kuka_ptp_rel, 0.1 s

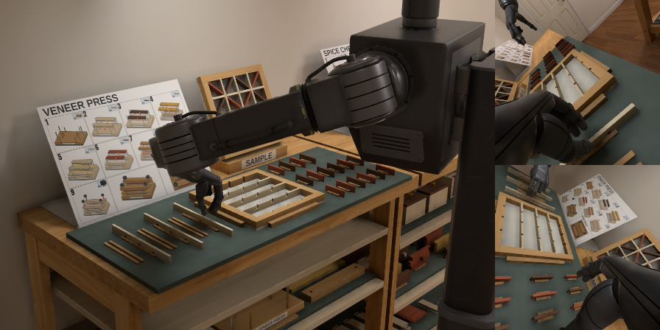R joints -38 61 38 118 83 -63 -24, 379 -413 163, 0 0 -100, 87 50 0, 81, tips 13 -11 103, 20 89 104, 5 90 105, -9 33 56, -18 32 50. L joints 69 24 -93 73 110 -55 -70, 500 21 55, 0 1 -100, 26 96 1, 12, tips 13 -27 105, 20 -51 105, 5 -52 106, -8 -34 56, -18 -33 50. Torso joints 831. Base. Camera -320 1216 705, 48 -80 -35, -86 -51 0

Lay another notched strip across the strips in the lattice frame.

L: PTP_REL {A1 -1.04, A2 -0.34, A3 0.23, A4 -0.96, A5 0.06, A6 0.54, A7 -1.29}
L: GRIP(11.9)
